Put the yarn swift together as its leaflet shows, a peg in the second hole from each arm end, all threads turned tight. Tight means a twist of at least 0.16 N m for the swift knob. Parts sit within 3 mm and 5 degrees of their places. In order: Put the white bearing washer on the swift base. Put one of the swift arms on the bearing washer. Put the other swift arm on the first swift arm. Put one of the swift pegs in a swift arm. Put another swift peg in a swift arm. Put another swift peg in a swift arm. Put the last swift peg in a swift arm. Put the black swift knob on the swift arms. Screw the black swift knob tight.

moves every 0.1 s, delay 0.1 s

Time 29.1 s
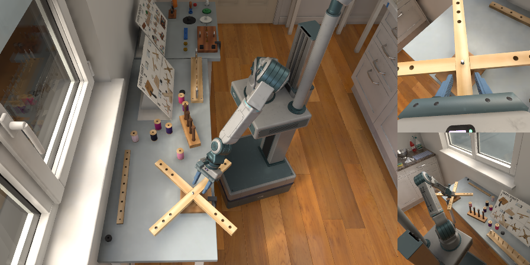C553 R499807410460583462431500572052e568686462

R502476531500516500500
R501484538500518500496
R499490540500519501500
R499493538500520501495
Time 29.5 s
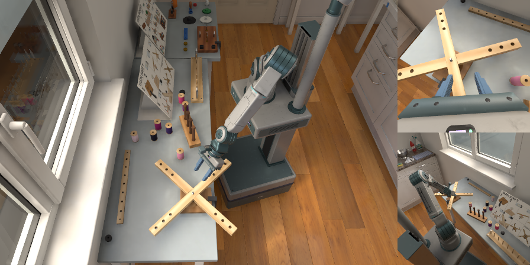C553 R500798424452583472450500586048e577680467

R500494536500520501500
R499495536500520500500
R500496535500519500500
R500496535500519500496e506495506
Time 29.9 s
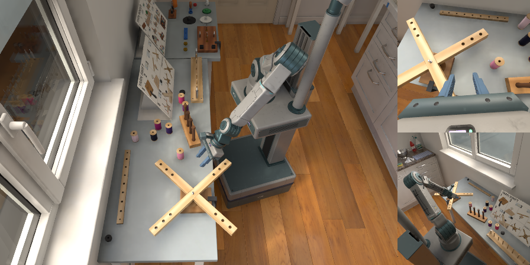C553 R500796439446583486477501597042e584678469

R501496535501520501500e503494507
R501495535501520501495
R502496535500519501500
R502496536500519500496e495492509
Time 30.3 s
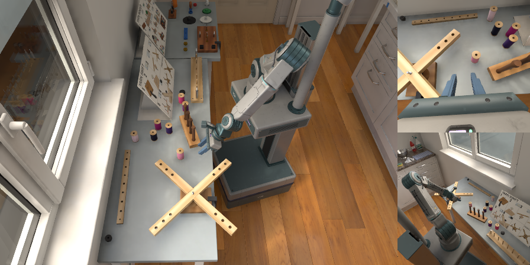C553 R501794454443582503505500600033e585676472

R502497538501519500500e492491509
R501498540501519500500e493493508
R502502541500519500500e492497504
R501507539500518500500e490500499
